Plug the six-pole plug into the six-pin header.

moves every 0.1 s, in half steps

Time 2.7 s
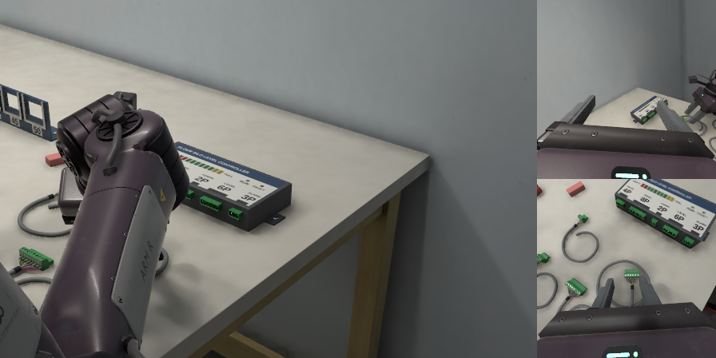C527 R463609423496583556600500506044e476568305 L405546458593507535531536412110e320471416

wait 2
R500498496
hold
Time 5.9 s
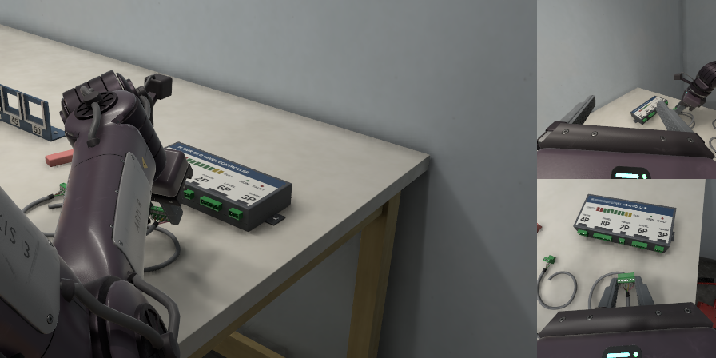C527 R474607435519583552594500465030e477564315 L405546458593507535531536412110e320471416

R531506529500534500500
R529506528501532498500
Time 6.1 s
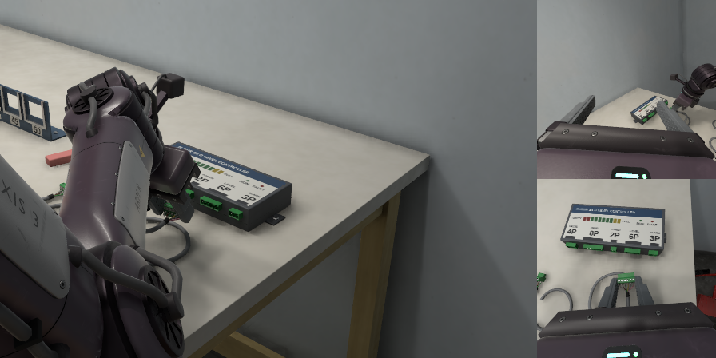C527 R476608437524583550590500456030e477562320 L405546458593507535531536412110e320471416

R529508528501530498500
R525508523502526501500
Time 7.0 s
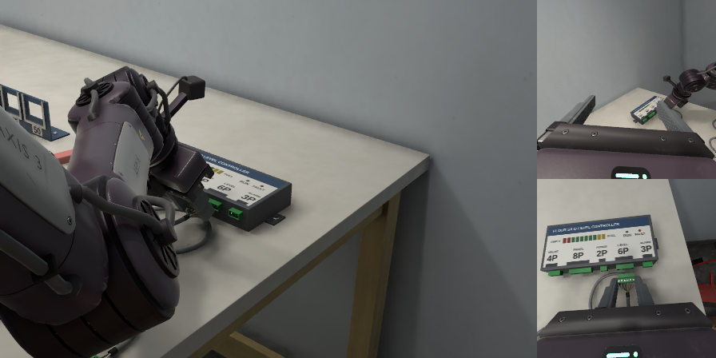C527 R483611444534583544579500438030e476557330 L405546458593507535531536412110e320471416

R502498501
R504498505
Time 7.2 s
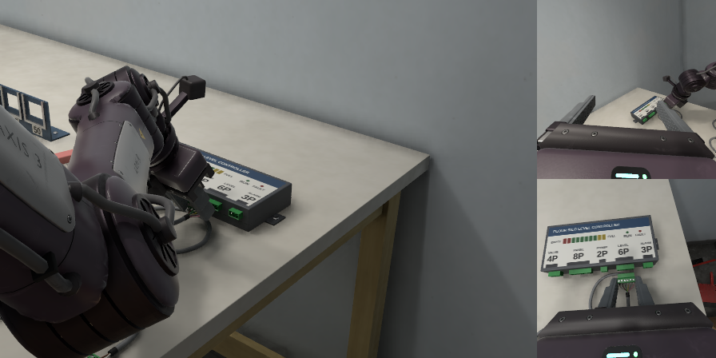C527 R483611445534583544579500438030e475557330 L405546458593507535531536412110e320471416

R504498505500498500500
R505498503
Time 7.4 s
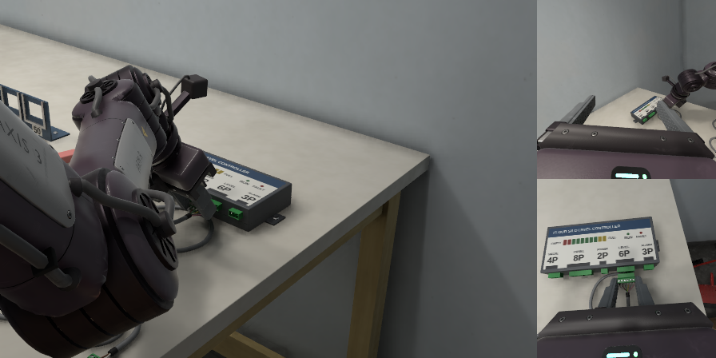C527 R484611446534583544579500439030e475557331 L405546458593507535531536412110e320471416

R505498503
R505498503
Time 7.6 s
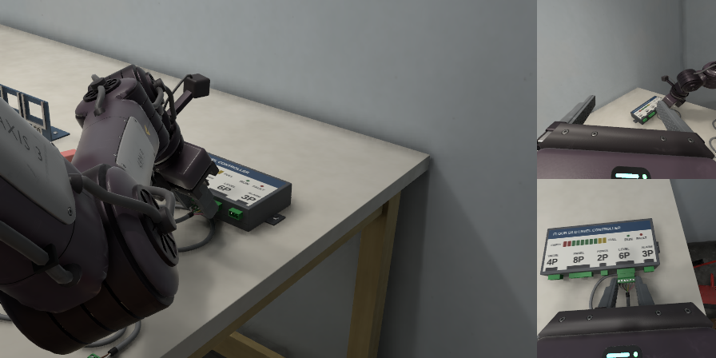C527 R484611446534583544579500439030e475556332 L405546458593507535531536412110e320471416

R503498502
R505500503
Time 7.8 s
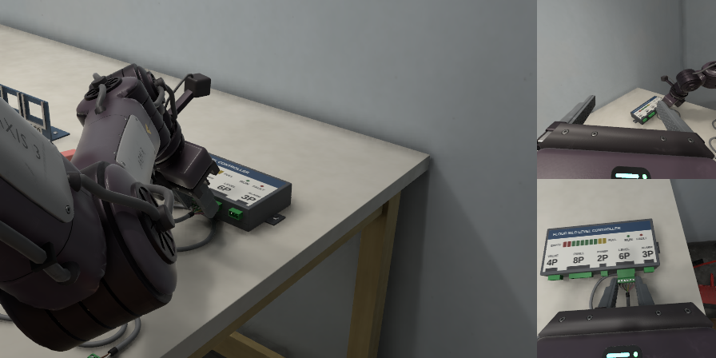C527 R484611446534583544579500439030e475556332 L405546458593507535531536412110e320471416

hold
hold
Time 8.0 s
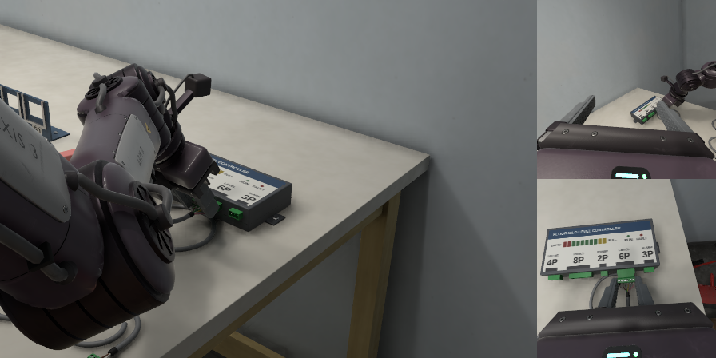C527 R484611446533583544579500439030e475556332 L405546458593507535531536412110e320471416

hold
R501498498
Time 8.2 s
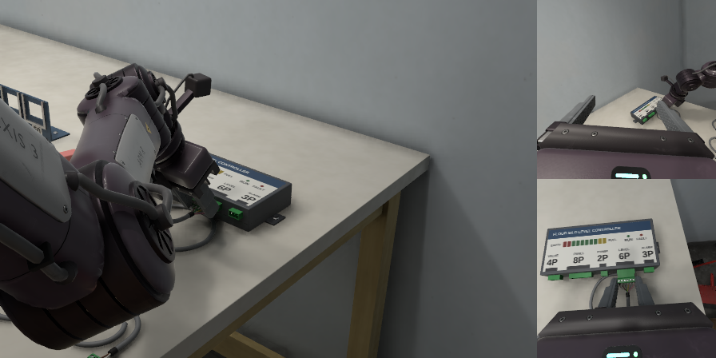C527 R484611446533583544580500439030e475556332 L405546458593507535531536412110e320471416

R499498494
R497500493
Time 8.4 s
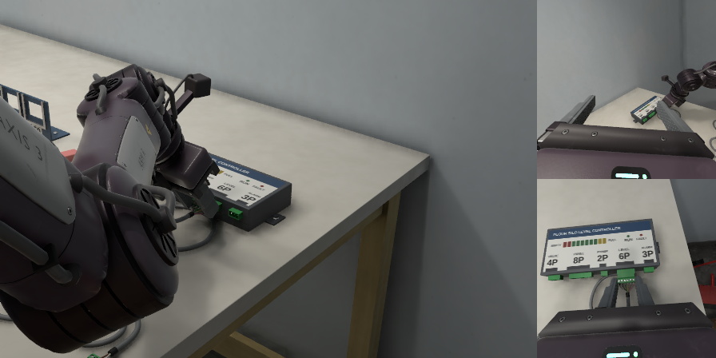C527 R484611446534583544579500439030e475556332 L405546458593507535531535412110e320471416

hold
R499500494
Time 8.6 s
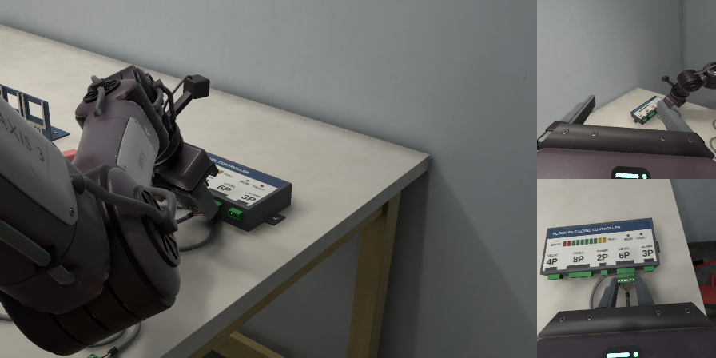C527 R484611446534583544579500439030e475556332 L405546458593507535531536412110e320471416

R501500498
R502498501
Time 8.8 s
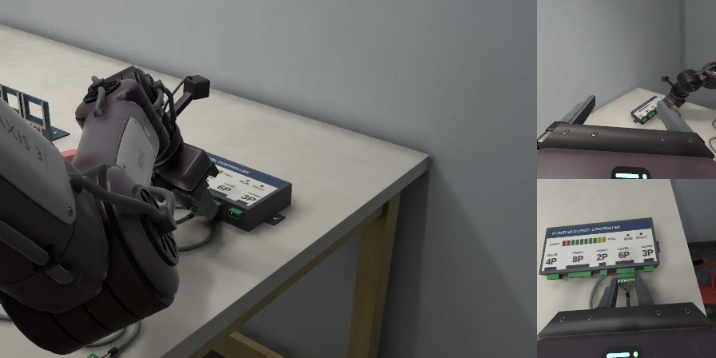C527 R484612446534583544579500439030e475556332 L405546458593507535531536412110e320471416

R503498502
R505498503
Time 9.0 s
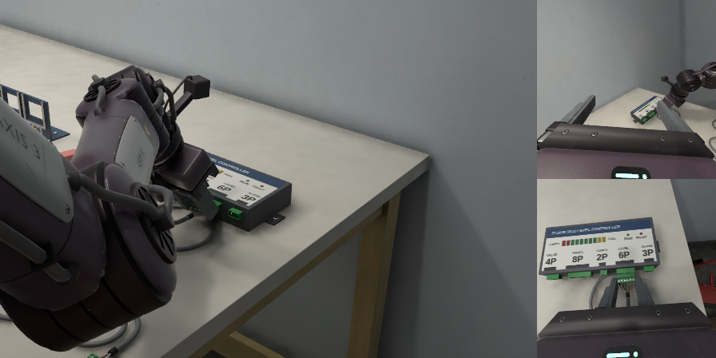C527 R484612446534583544579500439030e475556332 L405546458593507535531536412110e320471416

R506498506
R507498507503500499500
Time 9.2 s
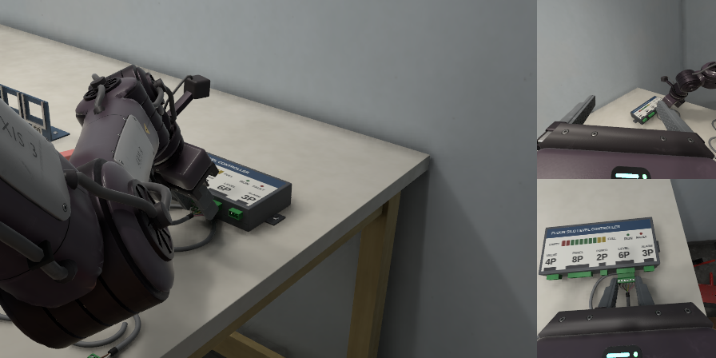C527 R484612446534584543579500439030e475556333 L405546458593507535531536412110e320471416

hold
hold
hold
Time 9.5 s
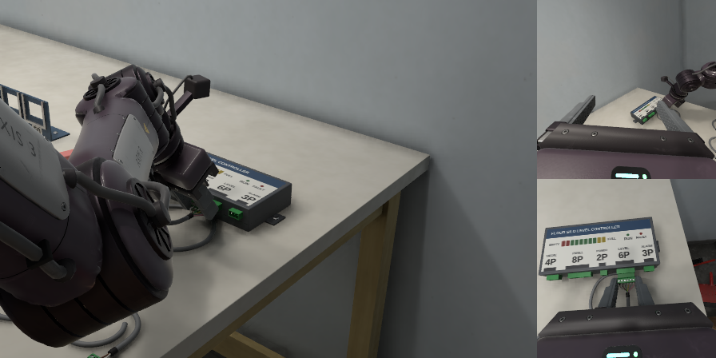C527 R484612446534584543579500439030e475555333 L405546458593507535531536412110e320471416

R503498499
R499496494
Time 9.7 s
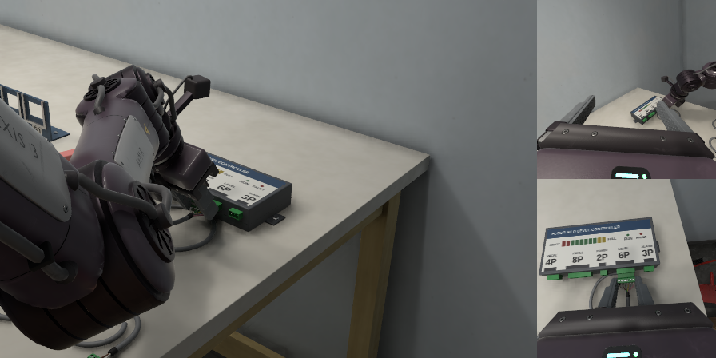C527 R484612446534583544579500439030e475556332 L405546458593507535531536412110e320471416

R497494493
R497492493
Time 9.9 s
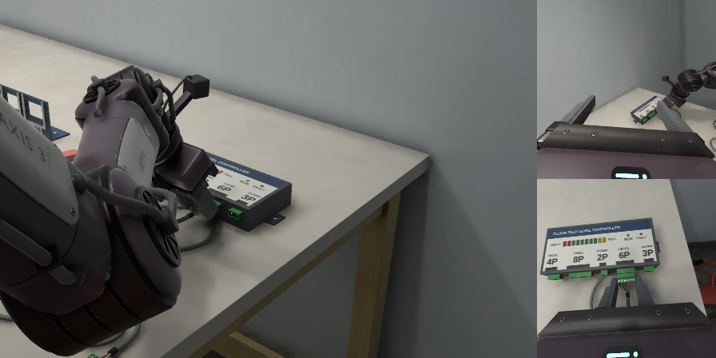C527 R484611446534583544579500439030e476556331 L406546458593507535531535412110e320471416

R499494494
R501496498
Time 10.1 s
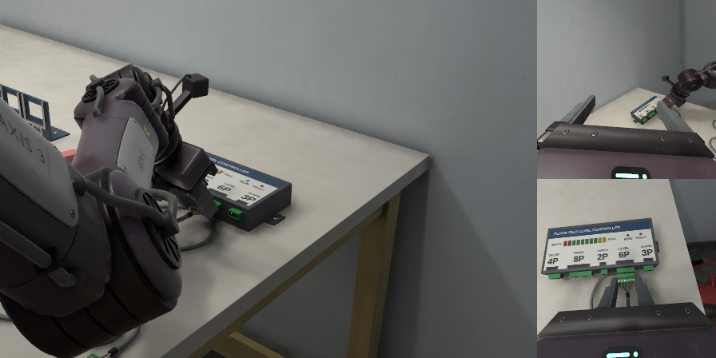C527 R484611446534583545579500439030e476556331 L405546458593507535531536412110e320471416

R503496502
R505498503
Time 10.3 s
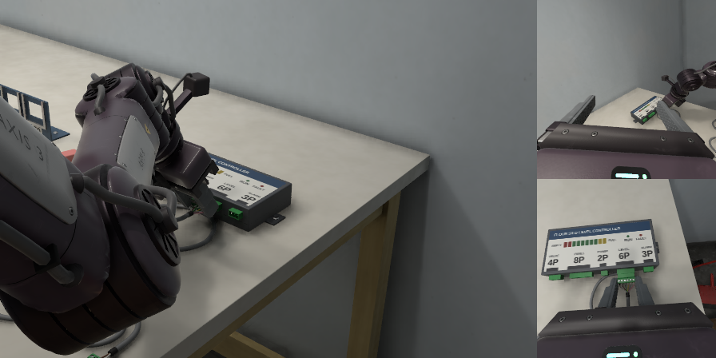C527 R484611446534583544579500439030e476556332 L405546458593507535531536412110e320471416

R505500503
R507500504
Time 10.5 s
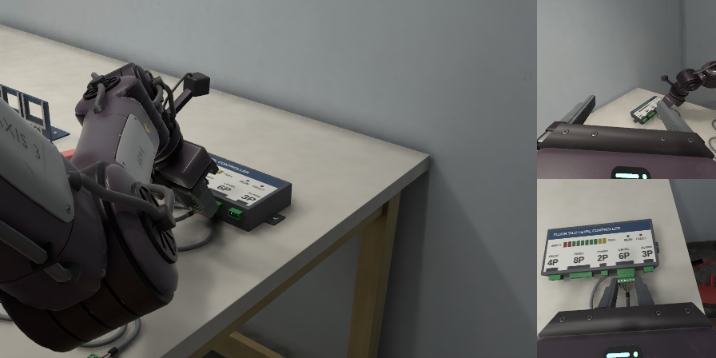C527 R484611446534583544579500439030e475556332 L405546458593507535531536412110e320471416

R508500505
hold
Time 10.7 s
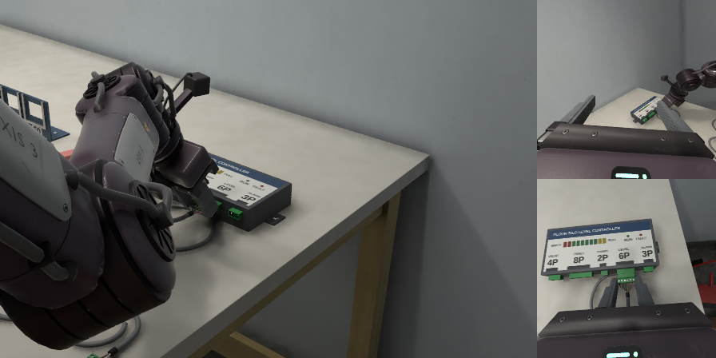C527 R484611446534583544579500439030e475556332 L405546458593507535531536412110e320471416

hold
R503498499
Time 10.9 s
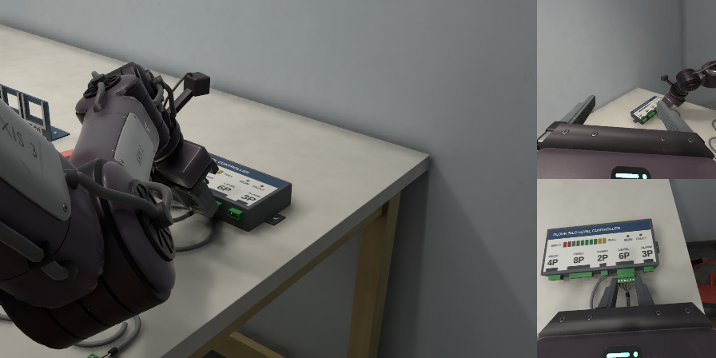C527 R484611446534583544579500439030e475556333 L405546458593507535531536412110e320471416

R499498494
R497500493
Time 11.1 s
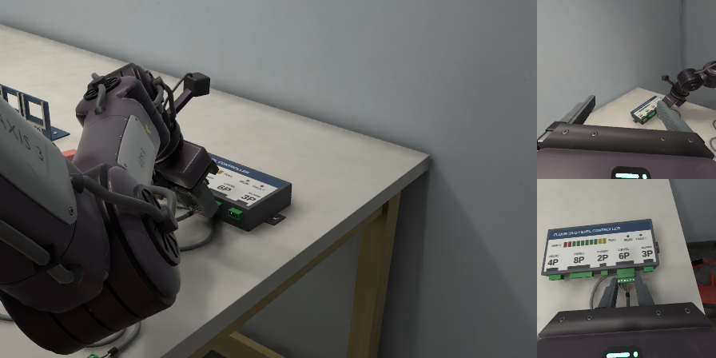C527 R484611446534583544579500439030e476556332 L406546458593507535531535412110e320471416

hold
R498498496
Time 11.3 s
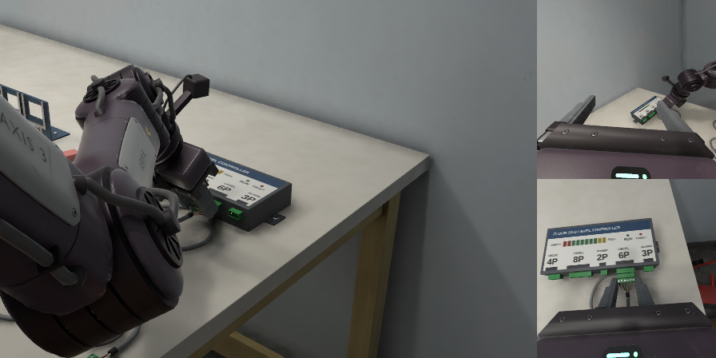C527 R484611446534583545579500439030e476556331 L406546458593507535531536412110e320471416

R500498500
R503498502
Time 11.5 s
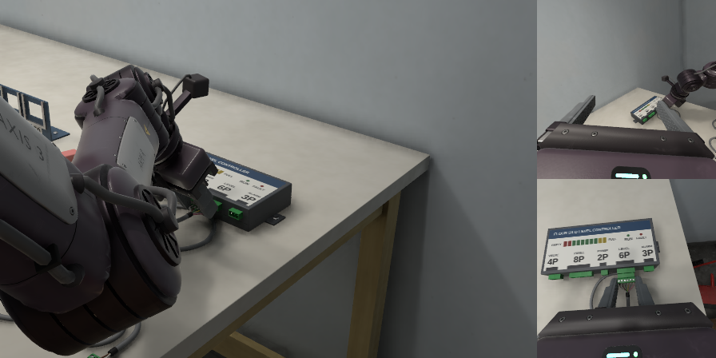C527 R484611446534583545579500439030e476556332 L405546458593507535531536412110e320471416

R505498503
R505500503
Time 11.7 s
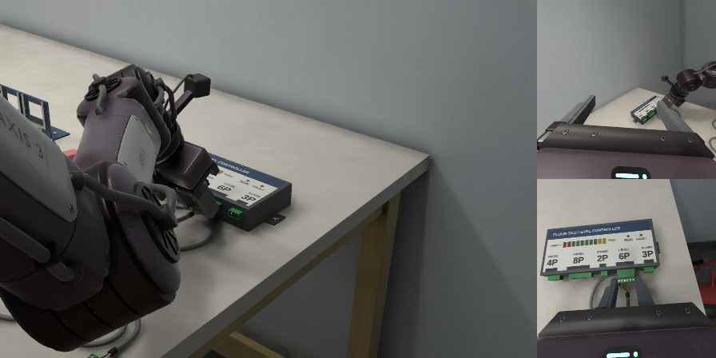C527 R484611446534583544579500439030e476556332 L405546458593507535531536412110e320471416

R506500506
hold
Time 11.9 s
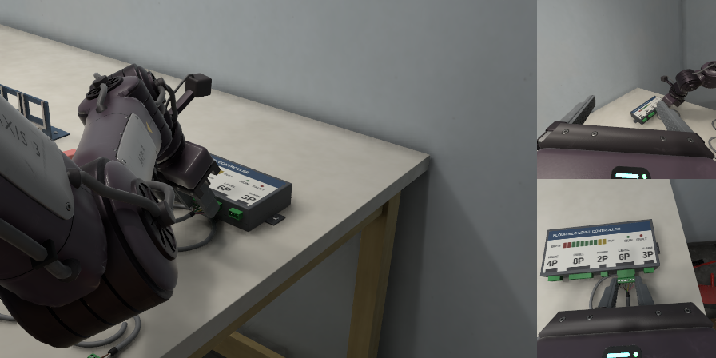C527 R485611447534583544579500439030e475555333 L405546457593507535531536412110e320471416

hold
R507502507e492496509
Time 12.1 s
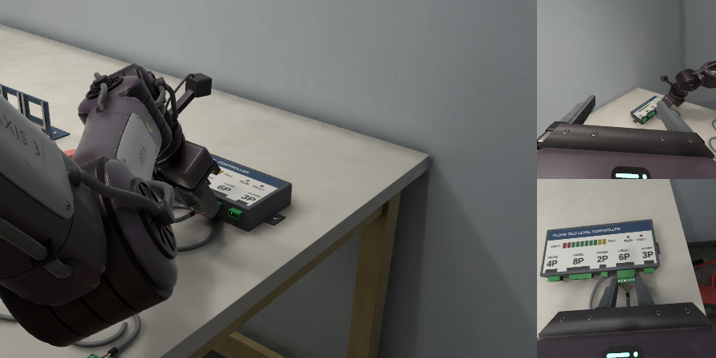C527 R485611447534583544579500439030e475555333 L405546458593507535531536412110e320471416

R511504512504500498500e492494512
R514506516505500496500e496492514
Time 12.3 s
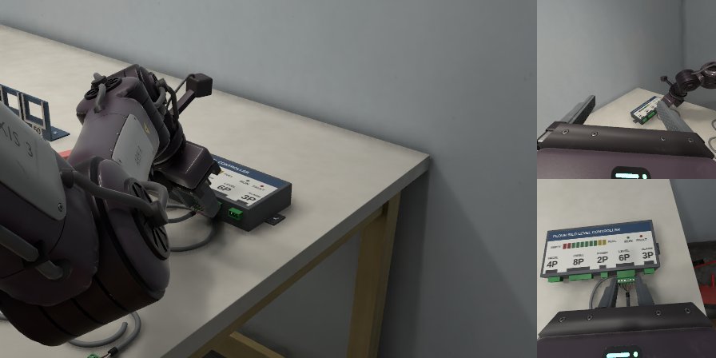C527 R485611447534583545579500439030e474555333 L405545457593507535531536412110e320471416

R516508520505500496500
R518510521
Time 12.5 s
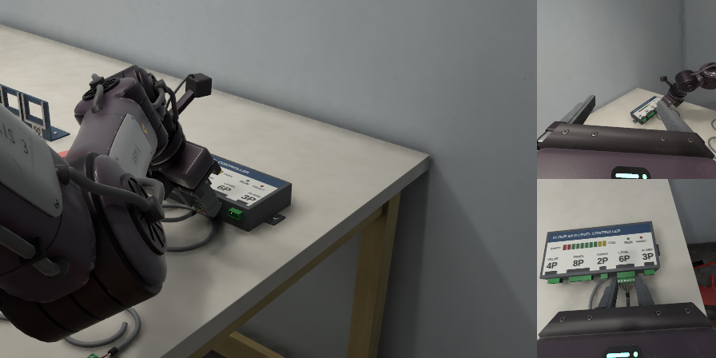C527 R485611448535582545579500439030e474555334 L405545457593507535531536412110e320472416

R518510521
L505502503
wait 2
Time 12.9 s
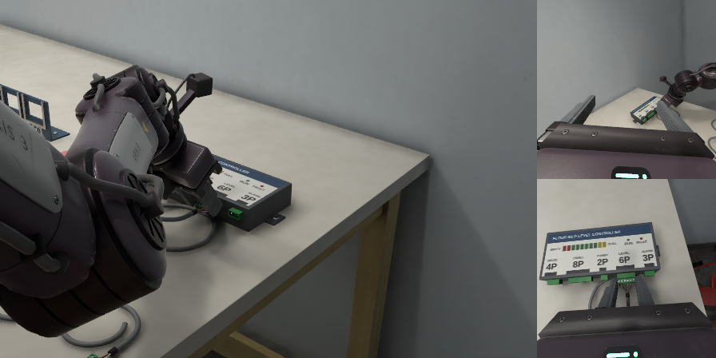C527 R485611448535582545579500439030e474554335 L405545457593507535531536412110e320472416

hold
R510506511500498500500
R505502503499498502500
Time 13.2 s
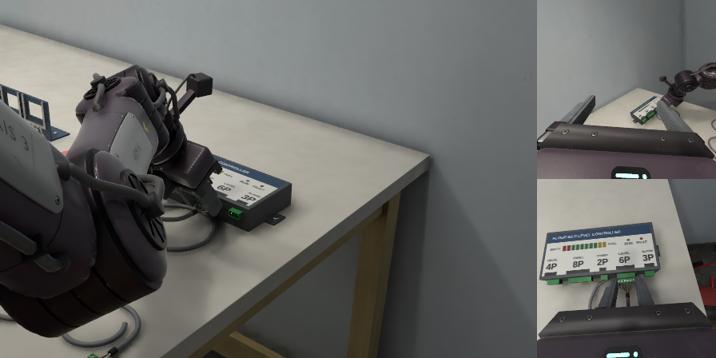C527 R485611448535582545579500439030e474555335 L405545457593507535531536412110e320472416

R502500501
R499496497
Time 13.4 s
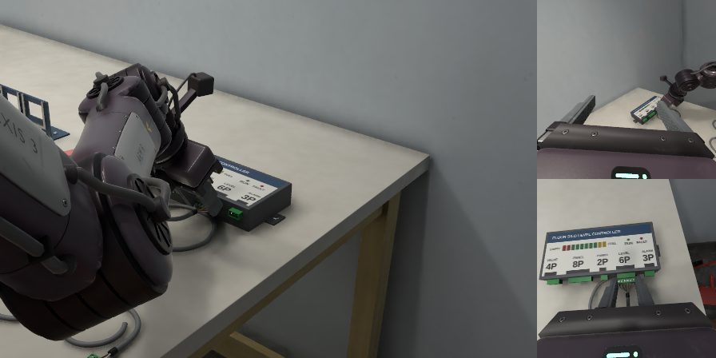C527 R485611448534583544579500439030e475555334 L405546458593507535531535412110e320472416

R498496496
L498496496
